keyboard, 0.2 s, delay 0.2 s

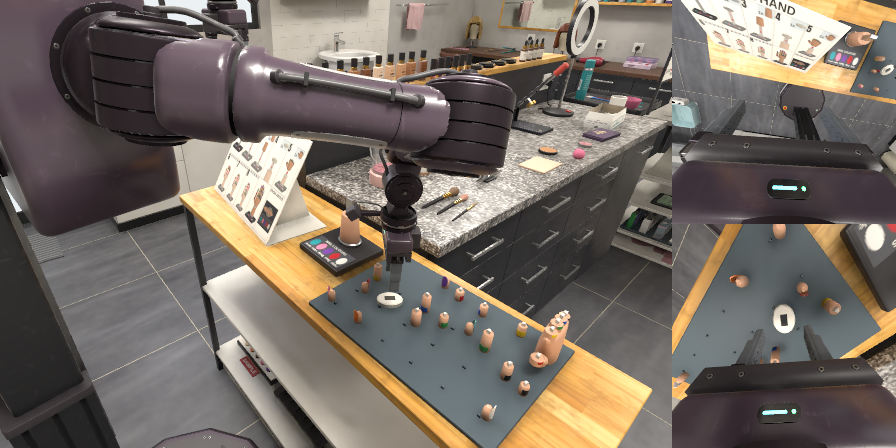R 121 514 666, 0 100 0, 2 0 100, 56. L -245 160 983, 0 100 0, 71 0 -70, 110. Base. Camera 1437, 0 51 86, 100 -1 0

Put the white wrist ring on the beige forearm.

R> d1 f18
